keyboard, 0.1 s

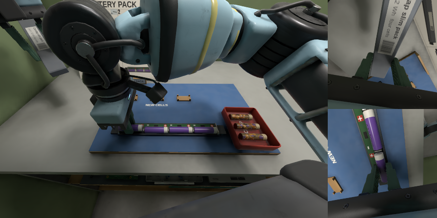R -92 251 161, 0 100 1, -1 1 -100, 17. L -323 124 315, 1 100 0, 75 -1 66, 39. Base. Head -13 49. Camera 302, 0 75 66, 100 0 0

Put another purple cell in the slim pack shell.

R> f3 x8 L> x13
